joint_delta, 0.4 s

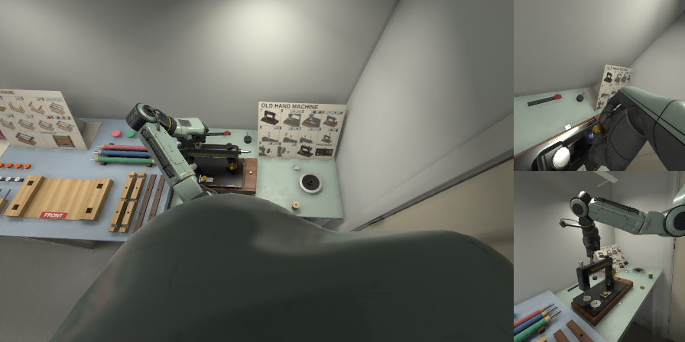R joints -15 29 84 -40 -112 80, 661 26 274, 1 0 -100, 15 -99 0, 9, tips 21 36 129, 24 73 131, 8 54 76, -14 51 67. Torso joints 821. Base. Camera 89 -23 982, 43 -17 -88, -36 -93 0

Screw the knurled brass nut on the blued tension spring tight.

R502497504504508481501t499500500i500501500m500499500r500500500 B500500500
